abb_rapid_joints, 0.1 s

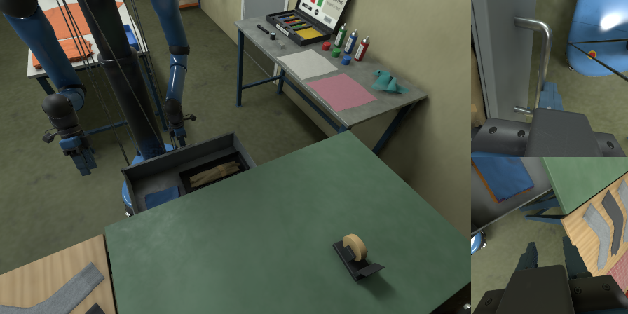R joints -1 -12 134 0 -91 -74, 442 -211 306, 50 0 -86, 84 -26 48, 44. L joints -27 -31 105 -5 -65 -61, 246 152 55, 18 0 -98, -98 0 -18, 0. Torso joints 746. Base. Camera 1111 27 1007, -56 28 -78, 43 90 2
T_ROB_R: MoveAbsJ [-0.9,-12.1,133.5,-0.3,-91.3,-74.3], vmax, fine, tool0;
T_ROB_R: g_MoveTo 43.7;
T_ROB_L: MoveAbsJ [-26.9,-30.9,105.1,-5.3,-65.0,-61.1], vmax, fine, tool0;
T_ROB_L: g_MoveTo 0.0;
Set_torso [746.1];
Set_base [0.0,0.0,0.0];

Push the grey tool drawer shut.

T_ROB_R: MoveAbsJ [-0.9,-12.0,133.4,-0.4,-91.4,-74.3], vmax, fine, tool0;
T_ROB_L: MoveAbsJ [-24.7,-29.4,104.0,-5.7,-63.3,-63.2], vmax, fine, tool0;
T_ROB_L: g_MoveTo 0.4;
Set_base [0.2,-0.1,0.0];
